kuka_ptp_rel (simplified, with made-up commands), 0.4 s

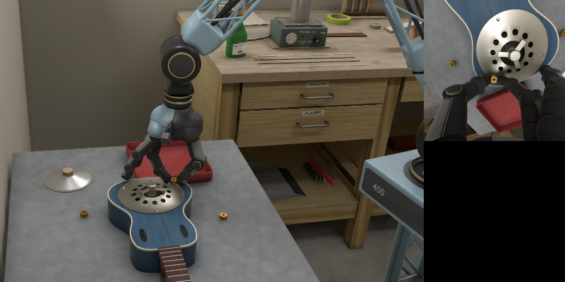R joints 54 28 24 116 -17 39 22, 536 -321 84, 1 0 -100, 76 -65 0, 11, tips 0 -19 176, 30 101 173, 0 16 178, -30 101 173. Torso joints 507. Camera 1017 730 780, -42 -78 -46, -89 45 7

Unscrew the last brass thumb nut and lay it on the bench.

PTP_REL {A1 0.09, A2 -0.24, A3 0.10, A4 -0.09, A5 0.19, A6 0.31, A7 -0.16}
GRIP(0.0)
